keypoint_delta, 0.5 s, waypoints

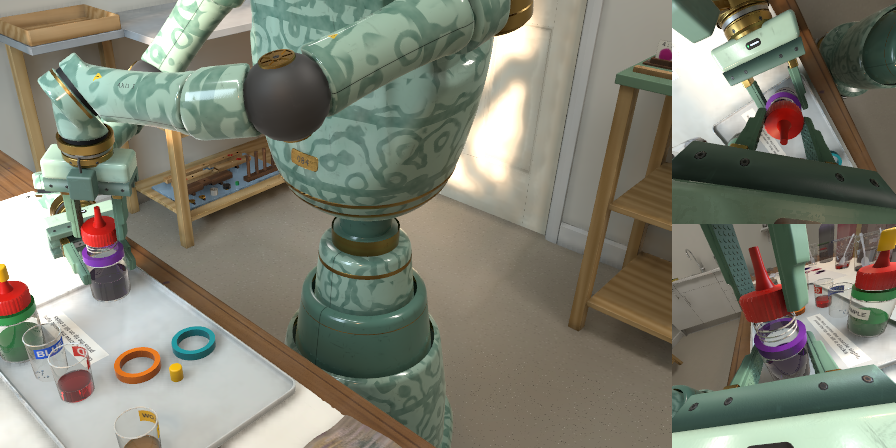R -332 537 812, 57 22 -79, -81 0 -58, 55. L -332 471 811, -8 99 11, 100 8 1, 49. Base. Camera 588, 0 50 87, 100 0 0

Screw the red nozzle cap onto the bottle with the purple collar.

R500501500492499495509499506 L497507506491498499506499500 B500500500
